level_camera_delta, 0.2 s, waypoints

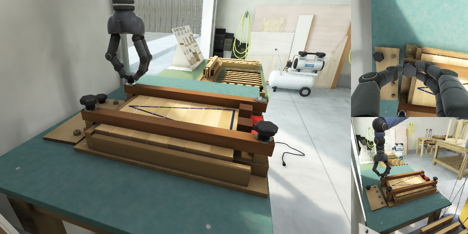R -145 178 646, 0 100 0, 97 0 -23, 28, tips 0 -26 176, 15 23 177, -15 26 178. Base. Camera 310, 0 46 89, 100 -1 0

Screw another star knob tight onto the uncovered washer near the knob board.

R500500500500503500485t500514495i500494498m500489497 B500500500
